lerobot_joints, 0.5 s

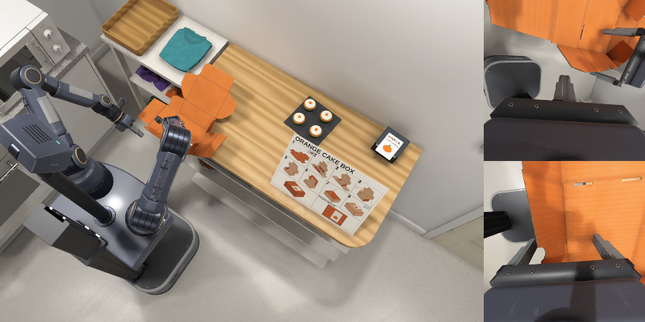R joints -19 48 5 107 -28 34 -43, 419 -14 19, 0 13 -99, 100 -1 0, 110. L joints 47 39 31 125 14 25 -28, 364 143 33, 9 -70 -71, 9 -70 70, 0. Torso joints 571. Base. Camera -43 -704 1671, 31 21 -93, 55 -83 0
{"right_j1.pos": -18.8, "right_j2.pos": 47.8, "right_j3.pos": 4.8, "right_j4.pos": 106.6, "right_j5.pos": -28.1, "right_j6.pos": 33.5, "right_j7.pos": -42.7, "right_grip.pos": 100, "left_j1.pos": 46.7, "left_j2.pos": 38.7, "left_j3.pos": 30.8, "left_j4.pos": 124.9, "left_j5.pos": 14.3, "left_j6.pos": 25.1, "left_j7.pos": -28.3, "left_grip.pos": 0, "t1.pos": 570.6, "forward.pos": 0.0, "left.pos": 0.0, "turn_left.pos": 0.0}

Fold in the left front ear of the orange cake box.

{"right_j1.pos": -18.5, "right_j2.pos": 49.3, "right_j3.pos": 4.2, "right_j4.pos": 106.5, "right_j5.pos": -28.6, "right_j6.pos": 32.0, "right_j7.pos": -42.6, "right_grip.pos": 100, "left_j1.pos": 46.5, "left_j2.pos": 38.8, "left_j3.pos": 30.7, "left_j4.pos": 124.6, "left_j5.pos": 14.3, "left_j6.pos": 25.2, "left_j7.pos": -28.2, "left_grip.pos": 0, "t1.pos": 570.2, "forward.pos": -0.1, "left.pos": 0.0, "turn_left.pos": 0.0}
